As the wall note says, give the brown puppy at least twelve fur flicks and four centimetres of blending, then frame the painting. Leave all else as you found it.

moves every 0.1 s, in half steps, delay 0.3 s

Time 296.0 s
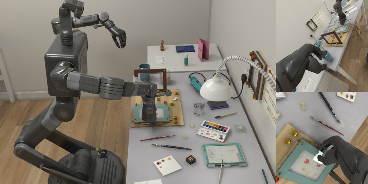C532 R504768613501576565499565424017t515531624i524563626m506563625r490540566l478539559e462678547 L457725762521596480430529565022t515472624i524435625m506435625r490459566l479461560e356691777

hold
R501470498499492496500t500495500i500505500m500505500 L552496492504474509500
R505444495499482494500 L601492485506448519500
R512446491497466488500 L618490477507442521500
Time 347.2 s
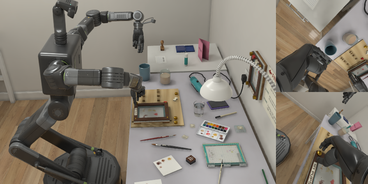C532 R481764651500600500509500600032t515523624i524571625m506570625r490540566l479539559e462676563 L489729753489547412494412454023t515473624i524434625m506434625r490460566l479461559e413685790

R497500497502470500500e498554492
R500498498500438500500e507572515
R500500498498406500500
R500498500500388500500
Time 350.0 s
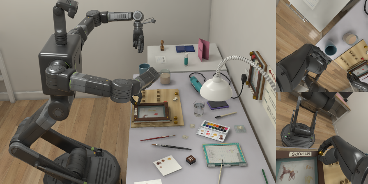C532 R481766651500600499418501558012t514532624i523558625m506560626r490540559l479540553e467701575 L489729753489547412494412454023t515473624i524434625m506434625r490460566l479461559e413685790

R500498498502568500500
R499500496500558498500
R499500496500556498500t501511496r499501499
R497498497500552500500e504434518
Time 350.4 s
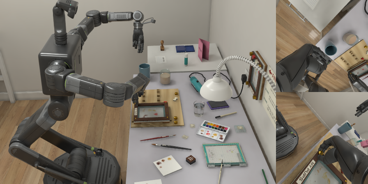C532 R481766651500600499480501598012t515533624i524559626m506561626r490541557l478541551e462694560 L489729753489547412494412454023t515473624i524434625m506434625r490460566l479461559e413685790

R497500495500548500500
R497500497500546500500
R497498497500546500500
R497500495500548498500
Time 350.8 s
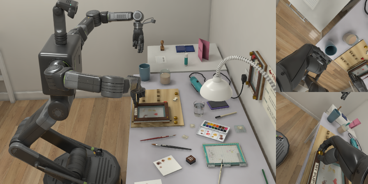C532 R481766652500600500520501598012t515533624i524559626m506560626r490542556l478542551e461682560 L489729754489547412494412454023t515473624i524434625m506434625r490460566l479461559e413685790

R497500495498566499500
R497500497498588499500e508564517
R497500497500604498500
R497498497500612498500e528552569
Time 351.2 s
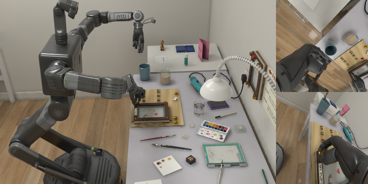C532 R481766652499600500551500586012t515533624i524559626m506560626r490543556l478542551e461686558 L489729753489547412494412454023t515473624i524434625m506434625r490460566l479461559e413686790

R498498499500616500500
R500498498498614499500e530546602
R497500497498616499500e525534607
R497500497498614500500e523496610
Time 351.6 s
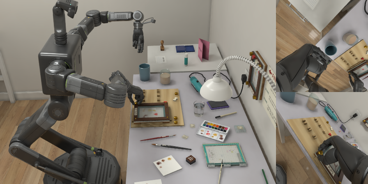C532 R481766652499600500594501533012t515533624i524560626m506560625r490543556l478542551e464699566 L489729753489547412494412454023t515473624i524434625m506434625r490460566l479461559e413685790

R497498497498598500500t500510498m500493498e520468594
R497498497498576500500t500511497m500493497e512462571
R495498497498546500500t500506499i499497499m500497499e506474542
Rt500501500i500501500m500501500
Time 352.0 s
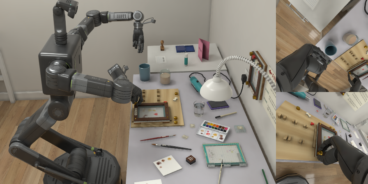C532 R481766652499600501588501453012t515532624i524559626m506559625r490543556l478542551e469704586 L489729754489547412494412454023t515473624i524434625m506434625r490460566l479461559e413685790

R498498499500504500500t500500499m500501500
R498498499t500499500i500501500m500502500
Rt500498500i500502500m500502500
Rt500497500i500503500m500504500
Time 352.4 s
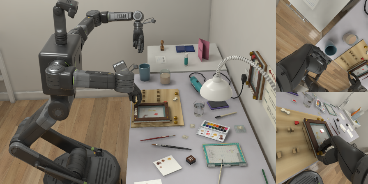C532 R481766652500600500565500424013t515531624i524559626m506559626r490543556l478542551e471699595 L489729753489547412494412454023t515473624i524434625m506434625r490460566l479461559e413685790

Rt500492500i500511499m500509500r500498503l500500502
Rt500494500i499510499r500498506l500499503
Rt500497500i499506500r501498506l501497504
Rr500500502l501498505
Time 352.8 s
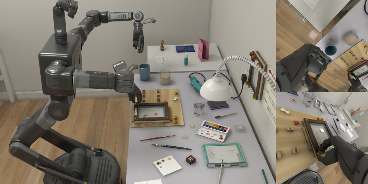C532 R481766651500600500565500424019t515529624i525562626m507563626r490543556l478542551e471699596 L489729753489547412494412454023t515473624i524434625m506434625r490460566l479461559e413685790

Ri500499500r500500502l500500503
Rr500500502l500500503
hold
Rr500500502
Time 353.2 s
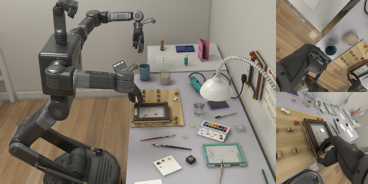C532 R481766652499600500565500424033t515523624i524571626m507570626r490540562l479539556e471699596 L489729753489547412494412454023t515473624i524434625m506434625r490460566l479461559e413685790

Rr500500502l501500501
hold
Rr500500501
hold
